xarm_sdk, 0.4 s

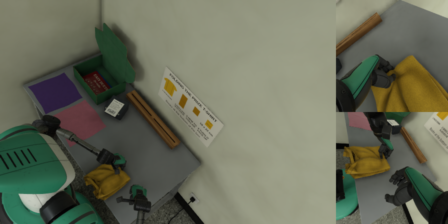R 340 -195 112, -18 4 -98, 71 70 -10, 39, tips 15 20 124, 21 74 126, 4 74 126, -13 75 122, -28 76 110. L 396 -5 16, -18 -13 -98, -98 5 17, 0, tips 16 -46 121, 20 -60 126, 4 -56 124, -13 -54 122, -27 -55 110. Base. Camera 20 -428 1534, 48 30 -82, 74 -65 19
right.set_servo_cartesian([339.7, -194.9, 112.0, -174.1, -9.0, 133.8])
right.set_gripper_position(349)
right.move_thumb(15.0, 19.6, 124.4)
right.move_index(21.3, 74.0, 125.8)
right.move_middle(3.9, 74.1, 125.5)
right.move_ring(-12.7, 74.6, 121.7)
right.move_little(-27.6, 76.3, 109.5)
left.set_servo_cartesian([396.2, -5.5, 16.4, 169.9, -7.8, -91.7])
left.set_gripper_position(0)
left.move_thumb(16.5, -45.8, 120.8)
left.move_index(20.1, -59.8, 125.5)
left.move_middle(4.2, -56.0, 124.4)
left.move_ring(-12.5, -53.7, 122.1)
left.move_little(-27.2, -55.1, 109.7)
base.move(0.0, 0.0, 0.0)

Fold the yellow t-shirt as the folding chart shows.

right.set_servo_cartesian([340.1, -194.7, 112.2, -174.1, -9.0, 133.8])
right.set_gripper_position(350)
right.move_thumb(14.6, 19.9, 124.4)
right.move_middle(3.9, 74.2, 125.5)
right.move_ring(-12.6, 74.7, 121.6)
right.move_little(-27.6, 76.5, 109.5)
left.set_servo_cartesian([398.3, -4.9, 25.3, 170.3, -7.7, -91.7])
left.move_thumb(19.4, -67.9, 108.8)
left.move_index(20.0, -39.7, 117.6)
left.move_middle(4.7, -48.7, 121.2)
left.move_ring(-12.5, -52.9, 121.3)
left.move_little(-28.0, -54.3, 109.7)
base.move(-0.2, -0.2, 0.0)
